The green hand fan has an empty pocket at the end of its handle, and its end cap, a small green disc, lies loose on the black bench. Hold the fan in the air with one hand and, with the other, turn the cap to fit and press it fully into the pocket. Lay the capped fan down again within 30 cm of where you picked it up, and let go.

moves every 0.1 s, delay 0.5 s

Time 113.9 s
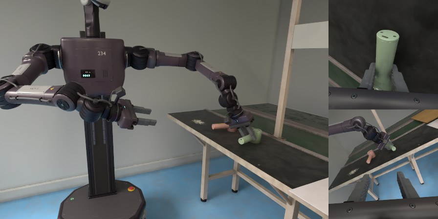C514 R491552448585525546533540415054e361531450 L603592493553584490445544571028e541505567

hold
hold
hold
L498497501
L496494501
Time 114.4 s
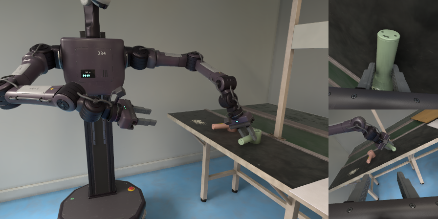C514 R491552448585525546534541415054e361532450 L603592493553584490445544571039e541506567

L492488502500500499500
L488481503499500498500
L484475504498500496524
L480470505498500494500
L480470504497500492500
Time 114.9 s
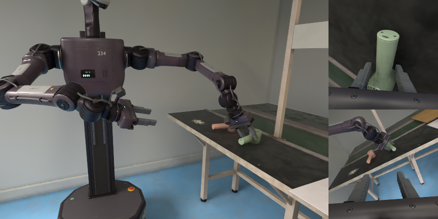C514 R491552448585525546534541415054e361531450 L603592493553584490445544571046e541505567

L483474503496500492500
L488483503497500494500
L495492502
hold
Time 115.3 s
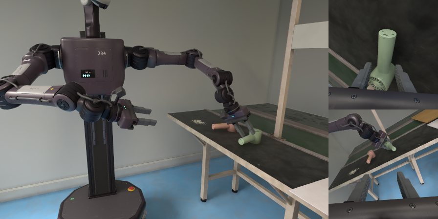C514 R491552448585525546534541415054e361531450 L598584494556582488446547570046e540501571

hold
hold
hold
hold
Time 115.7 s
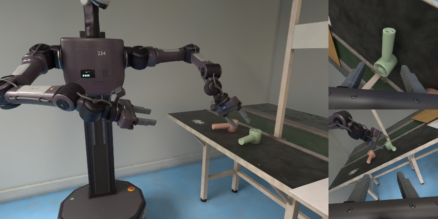C514 R491552448585525546534540415054e361531450 L591574495565575484452556568070e538495578

hold
hold
hold
hold
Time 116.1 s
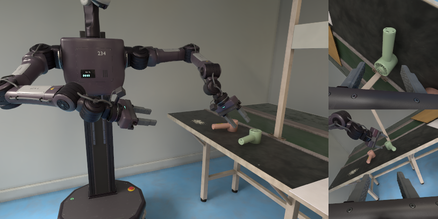C514 R491552448585525546534541415054e361531450 L591574496565575484452556568070e538495578

hold
hold
hold
hold
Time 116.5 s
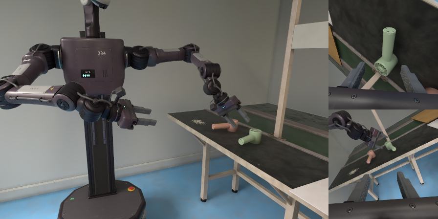C514 R491552448585525546534540415054e361531450 L591574496565575484452556568070e538495578

hold
hold
hold
hold
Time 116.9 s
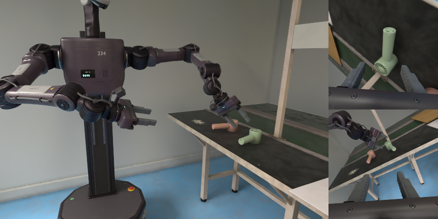C514 R491552448585525546534540415054e361531450 L591574496565575484452556568070e538495578

done
